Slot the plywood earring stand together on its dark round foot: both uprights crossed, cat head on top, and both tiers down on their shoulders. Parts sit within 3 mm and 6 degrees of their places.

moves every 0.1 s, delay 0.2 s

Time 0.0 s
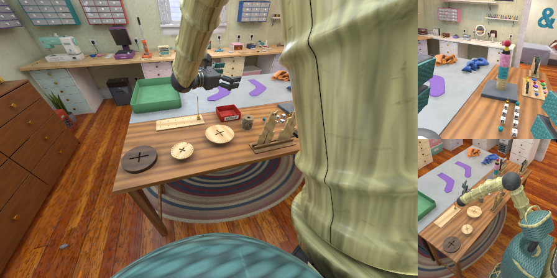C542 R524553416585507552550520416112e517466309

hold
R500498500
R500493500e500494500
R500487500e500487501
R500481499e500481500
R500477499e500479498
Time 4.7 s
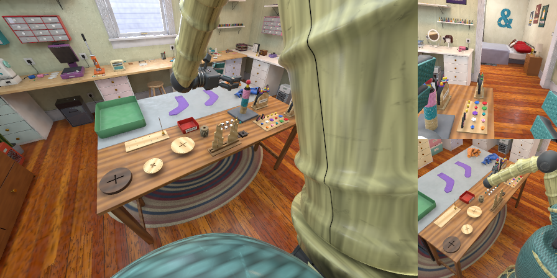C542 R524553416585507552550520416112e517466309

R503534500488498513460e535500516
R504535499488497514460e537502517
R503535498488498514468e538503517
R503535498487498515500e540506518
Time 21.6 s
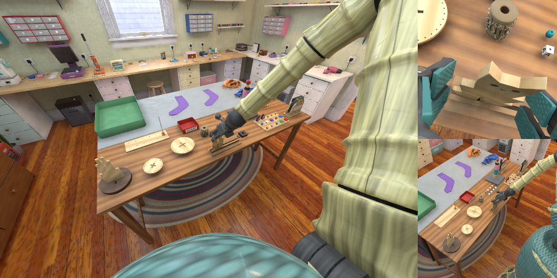C542 R514634408471583548586500552080e586488339

hold
hold
R500499499
hold
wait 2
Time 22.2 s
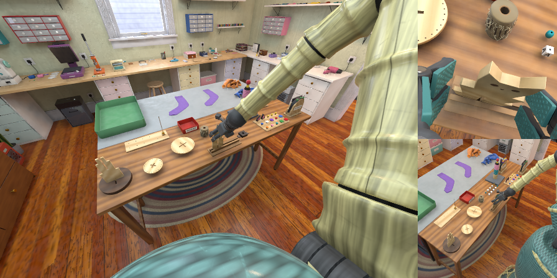C542 R514634408471583548586501552080e586487339

R500500500500500499462
hold
R500499500500500500500
hold
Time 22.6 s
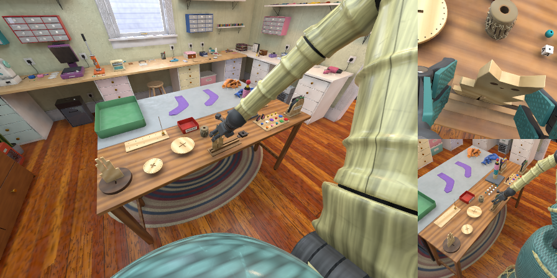C542 R514634408471583548586500552071e585487339

R500500500
hold
R499491499
R500475499
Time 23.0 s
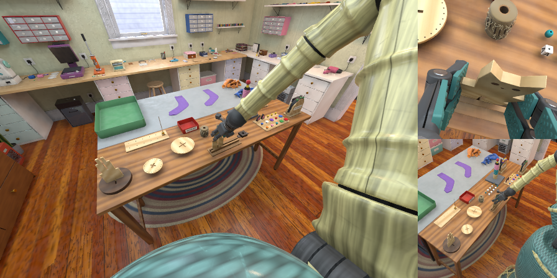C542 R514634408471583548586500552055e585487339

R491465496500497500500
R474465489500492500500
R461472485500488499500
R454479483500485500500
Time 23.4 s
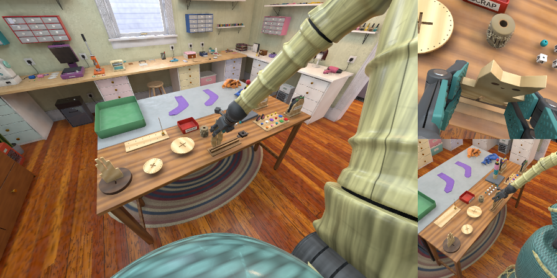C542 R511623407469583547584501555055e580479332

R451483481500484500500
R450483480500484500500
R449483479500483501500
R449484480500483501500
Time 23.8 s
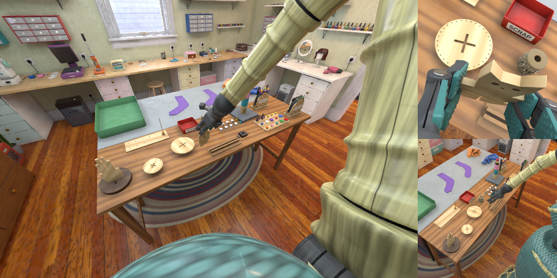C542 R491614399460583539570500572055e565470324

R450484481500483501500
R450484480500483501500
R449484479500483500500e477497494
R450485479500483500500e476498495
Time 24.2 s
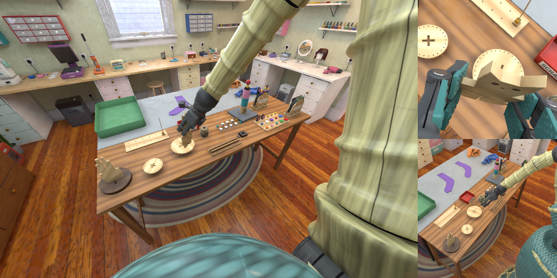C542 R468607390452583528549500587055e553467319

R450485480500483501500e476499496
R449485480499483501500e477501498
R449485480500483501500
R450485479500483501500
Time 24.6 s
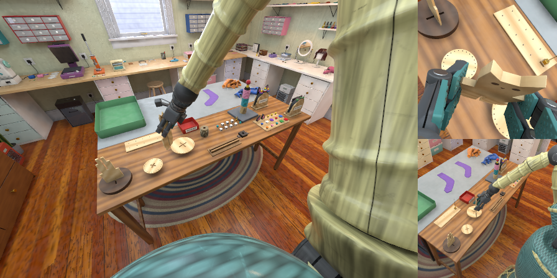C542 R446600380446583514526500597055e541465316

R450486479500483501500
R450486479500483501500
R450486480500483501500
R450486479500483500500
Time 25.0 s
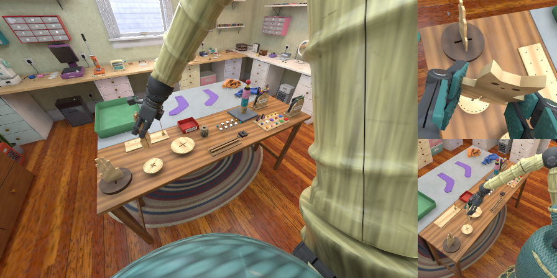C542 R424594371444583500500500600055e529466315

R449487479500483500500
R449487479500483501500
R450487479499483501500
R451488479499483501500
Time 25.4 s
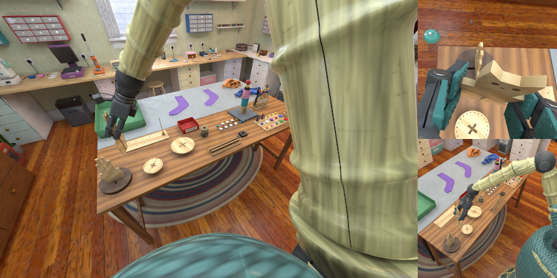C542 R402588361447583486474500597055e516469314

R459494482500486501500
R472506488500490501500
R485510494500495501500
R496506499
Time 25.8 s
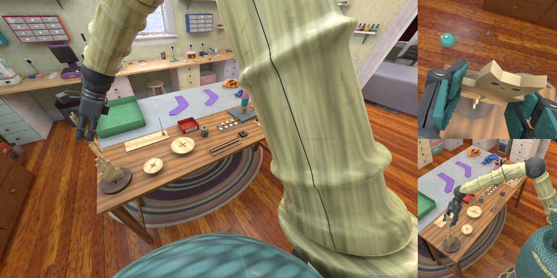C542 R383585353451583473452500588055e503475315

hold
hold
hold
R499503500500499500500
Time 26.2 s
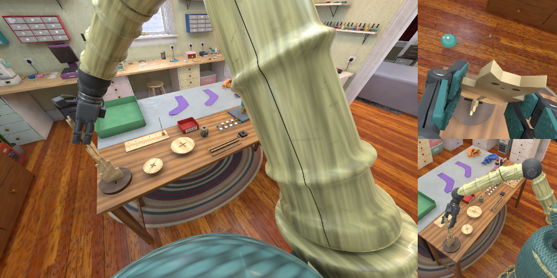C542 R380587352451583472450500587055e499478317

R499506500
R499514500
R500523500e498510513
R500531500
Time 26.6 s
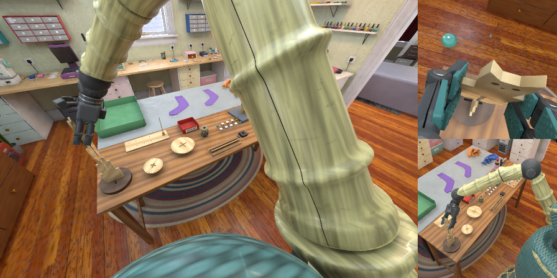C542 R380589352452583472449500586055e499479318

R500534500
R500535499
R500534499
R500529500
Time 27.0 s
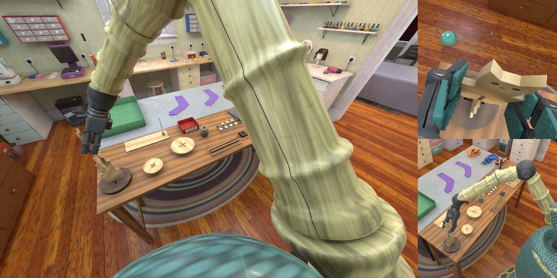C542 R380603352452583471449500586055e497484324

R500523500
R500512500
R501504500
hold
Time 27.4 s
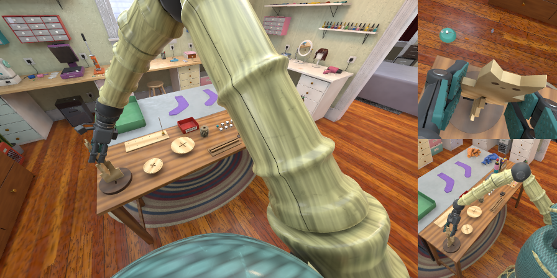C542 R380615352452583471449500586055e494491329

hold
R500511500
R500523499
R499531499
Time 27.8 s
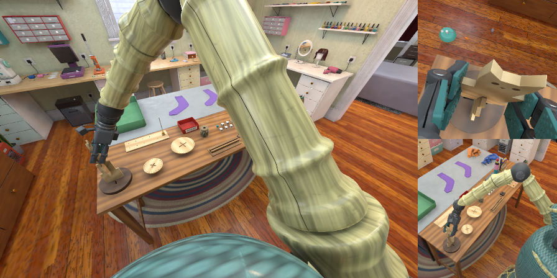C542 R380615352451583472449500586055e494491330

R500531500
R500525500
R500518500
R500514499
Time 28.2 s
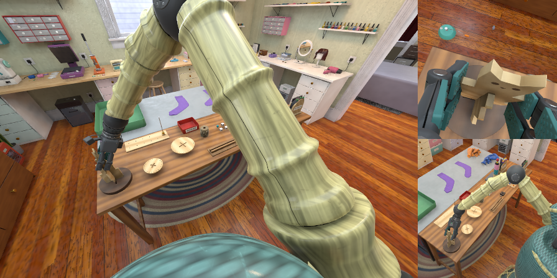C542 R380628352452583471449500586055e491498335

R500511499
R500506500
hold
hold
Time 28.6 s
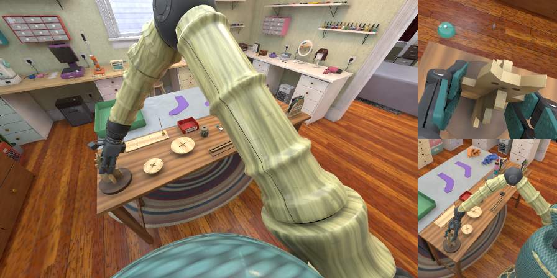C542 R380634352451583472450500586055e490502337

R500500499
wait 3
R501500499
hold
R500501500500499500500
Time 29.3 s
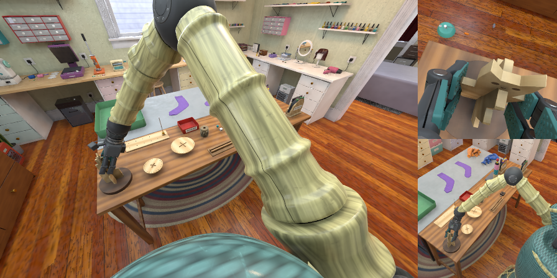C542 R380634352452583472450500586055e489503338

R500501500
R500501500500500500500
R500500500
hold
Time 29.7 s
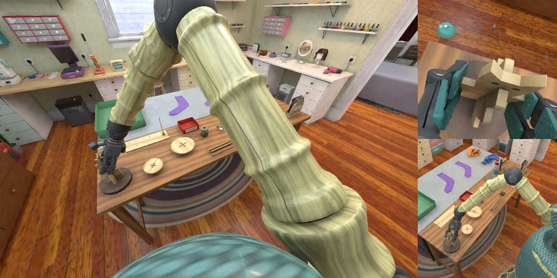C542 R380634352451583471449500586055e490503338

hold
hold
R500500500500500500525
hold
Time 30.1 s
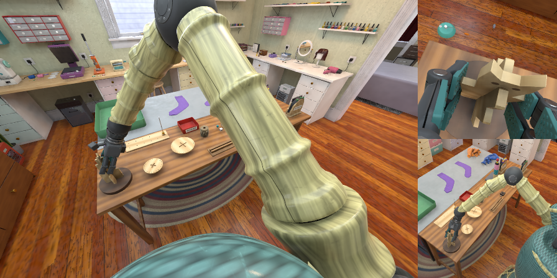C542 R380634352451583471449500586055e490503338

hold
hold
R503495501
R509484504
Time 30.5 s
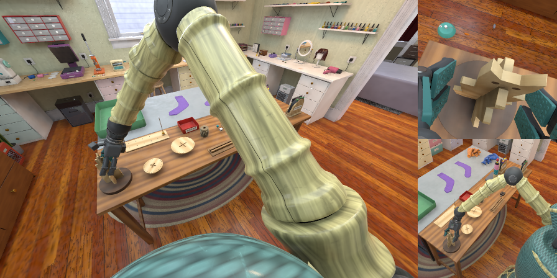C542 R380634352451583471449500586080e490503338

R518474509501500500500
R526467513502500501500
R532471516504499502500
R539488519509498503500
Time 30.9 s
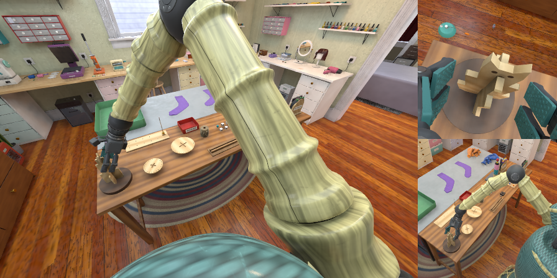C542 R384628354451583472449499586080e494498337

R544503520513498503500
R546510520515498504500
R545511520515498504500
R545511519515498504500
